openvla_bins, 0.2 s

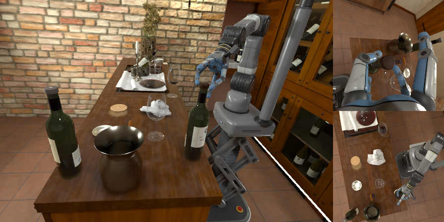R 129 -92 605, -53 81 -24, -77 -33 55, 37, tips 0 -28 126, 80 0 120, 0 22 125, -74 0 122. Camera 1432, 7 -89 -46

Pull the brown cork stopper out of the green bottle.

128 128 128 128 128 128 247 128 116 126 126 128 129 128 147 124 128 128 128
